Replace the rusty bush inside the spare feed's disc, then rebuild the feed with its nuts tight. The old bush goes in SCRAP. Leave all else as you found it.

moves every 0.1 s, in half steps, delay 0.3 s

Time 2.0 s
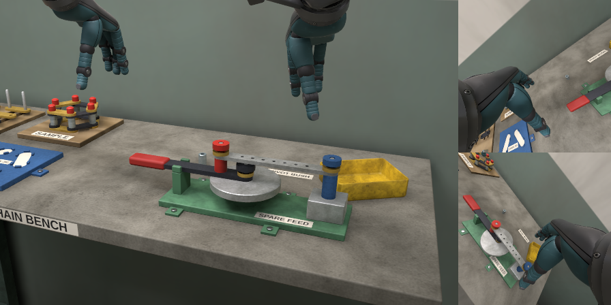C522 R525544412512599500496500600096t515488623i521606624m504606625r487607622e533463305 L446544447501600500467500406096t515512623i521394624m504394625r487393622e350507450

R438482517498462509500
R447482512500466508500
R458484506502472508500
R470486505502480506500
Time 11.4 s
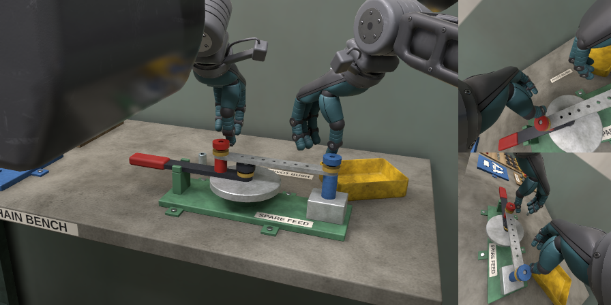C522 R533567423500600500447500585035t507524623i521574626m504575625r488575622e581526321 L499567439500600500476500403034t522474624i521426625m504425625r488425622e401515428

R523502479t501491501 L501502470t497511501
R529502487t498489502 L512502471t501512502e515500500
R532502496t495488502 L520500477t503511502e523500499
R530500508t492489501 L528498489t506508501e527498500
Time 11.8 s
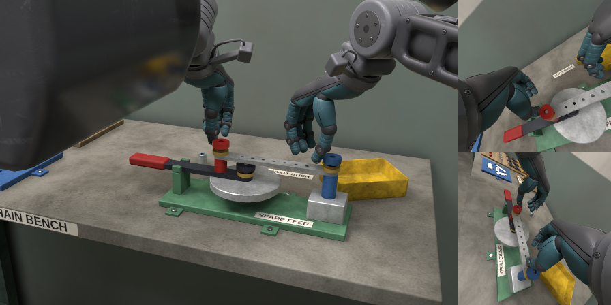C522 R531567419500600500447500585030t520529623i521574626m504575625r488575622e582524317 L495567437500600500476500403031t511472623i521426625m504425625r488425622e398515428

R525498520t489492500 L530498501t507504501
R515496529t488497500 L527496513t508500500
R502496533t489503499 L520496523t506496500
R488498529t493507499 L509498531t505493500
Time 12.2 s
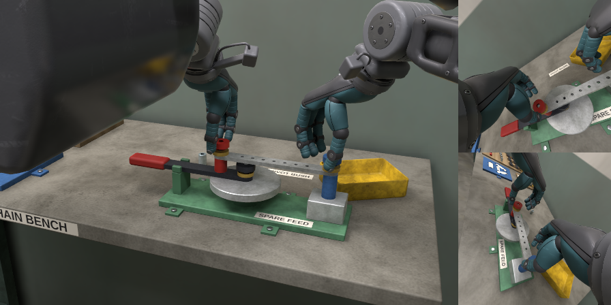C522 R535568417500600499447500585042t524517625i521574626m504575625r488575622e584522314 L497567432500600500476500403045t509486624i521426625m504425625r488425622e401516427

R480498523t497510499 L502498533t502490500
R475498514t502512500 L490498530t499488499
R472498504t505512500 L480498525t496487499
R472500492t508511500 L471500513t493490499
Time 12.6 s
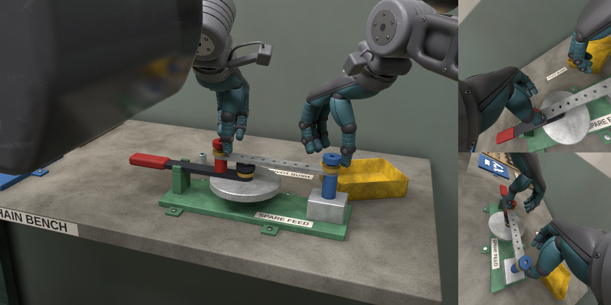C522 R537567421500600499447501585050t509509624i521574626m504575625r488575622e582524319 L501567435500600500476500403051t518491625i521426625m504425625r488425622e404515427

R474502483t511507500 L467502502t490496499
R486504473t511502501 L473504485t491501500
R499504469t510497501 L482504474t493504501
R516502470t506493501 L493502469t497506501
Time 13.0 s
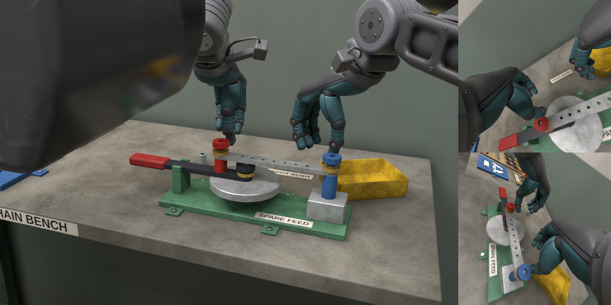C522 R533567423500600500447500585036t506523623i521574626m504575625r488575622e581526321 L499566440501600500476500403035t522475624i521426625m504425625r488425622e401515428

R524500474t502492501 L500502466t500509501e506500500
R533502479t498490502 L509500466t502508501
R537502485t495489502 L515500466t504508501
R529500491t493491501 L516500476t506506501
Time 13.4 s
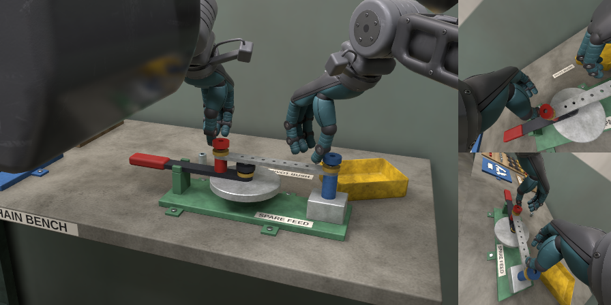C522 R531567419500600500447500585031t519528623i521574626m504575625r488575622e583524317 L495567437500600500476500403033t511473623i521426625m504425625r488425622e398516428

Rt492494500 Lt504502501
R501500502t496500500 Lt502499500
Rt499503500 Lt501497500
hold
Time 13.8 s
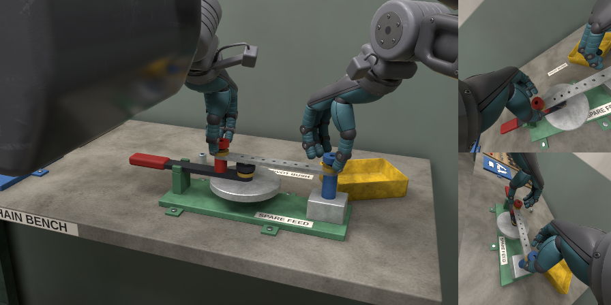C522 R537567415500600500447500585041t520519625i521574626m504575625r488575622e585521312 L496567430500600500476500403042t512482624i521426625m504425625r488425622e401516427

R499500504 L501498504
R493498511 L502498512
R493498517 L507498517
R502498520t500502499 L517498514
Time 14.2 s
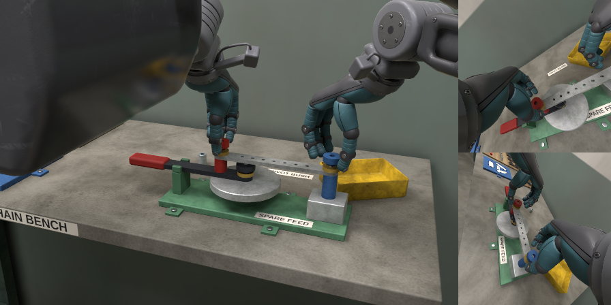C522 R538567415500600500447500585041t515518625i521574626m504575625r488575622e585521312 L497567430500600500476500403041t515481625i521426625m504425625r488425622e401516427

R506498525t500505499 L521498515
R503498530t499509499 L521498521t500493499
R493498531t499511499 L513498529t501492499
R481498529t500513499 L504498534t500489499
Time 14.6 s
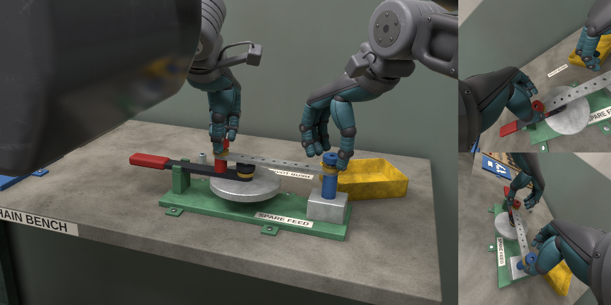C522 R537567417500600499447501585047t516513625i521574626m504575625r488575622e584522315 L498567432500600500476500403046t515486625i521426625m504425625r488425622e402516427

R473498521t503514499 L491498534t498488499
R467498508t505513499 L481500527t496489499
R469500495t507509499 L474502516t493493499
R474502483t507503500 L471504500t493499499e476490505
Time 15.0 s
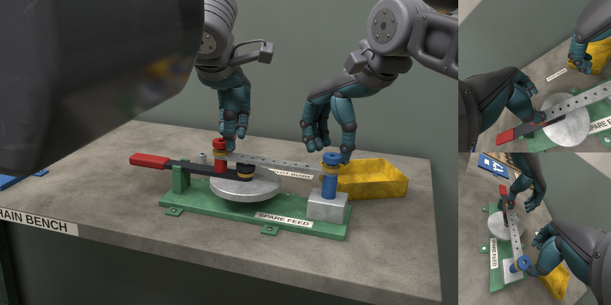C522 R537567422501600500447501585045t510514624i521574626m504575625r488575622e582525319 L502567435500600500476500403045t519485625i521426625m504425625r488425622e404516427

R489502476t503497501 L478502490t497503500e480496502
R501500475t501494501 L482500482t498506501e484500501
R509500474t499493501 L488502474t500507501
R518500476t497490501 L495502468t501508501
